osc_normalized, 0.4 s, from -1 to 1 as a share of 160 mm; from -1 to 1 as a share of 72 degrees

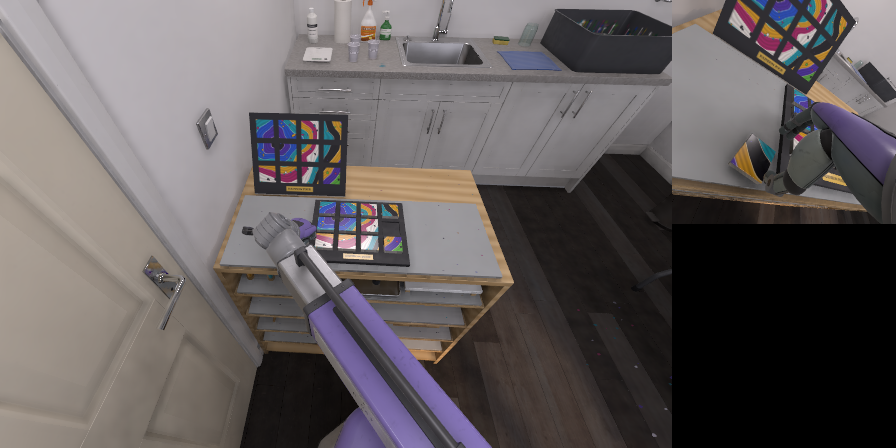R 427 531 67, 1 0 -100, 99 11 1, 59, tips 15 10 122, 24 84 123, 7 84 123, -9 31 79, -18 32 70. Base. Camera 24 208 751, 58 29 -76, 45 -90 0

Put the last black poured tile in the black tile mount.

[-0.063, 0.079, -0.067, 0.001, 0.006, -0.022, -0.27, 0.000, 0.000, 0.000, 0.000, 0.000, 0.000, 0.000, 0.000, 0.000, 0.000, 0.000, 0.000, 0.000, 0.000, 0.000, 0.000, 0.000, 0.000]
